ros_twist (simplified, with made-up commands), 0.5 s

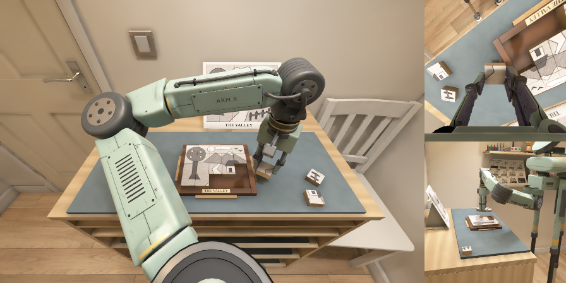R 531 -158 83, 0 -1 -100, 54 84 -1, 39. Base. Head 0 45. Camera 238 0 467, 71 0 -70, 0 -100 0

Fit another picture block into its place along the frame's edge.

twist: {linear: {x: -0.022, y: 0.098, z: -0.001}, angular: {x: 0.01, y: 0.00, z: -1.91}}
gripper: {position: 0.031}
cmd_vel: {linear: {x: 0.000, y: 0.000}, angular: {z: 0.000}}
head: {pan: 0.00, tilt: 0.00}
